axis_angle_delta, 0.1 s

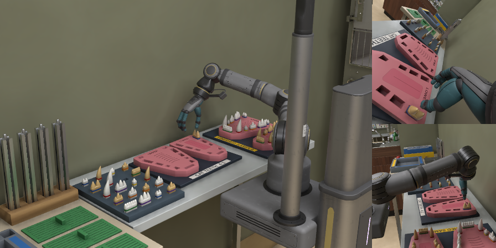R 536 -50 890, 2 1 -100, 19 98 1, 42, tips 13 12 105, 17 67 105, 3 67 106. Base. Camera -822 1307 1605, 67 -66 -34, -70 -71 0

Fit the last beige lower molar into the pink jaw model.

position: -1.2 8.1 0.1; rotation: 0.04 0.01 -1.00 13.6; gripper: 4.3; thumb: 0.0 0.0 0.0; index: 0.0 0.0 0.0; middle: 0.0 0.0 0.0
base: 0.0 0.0 0.0
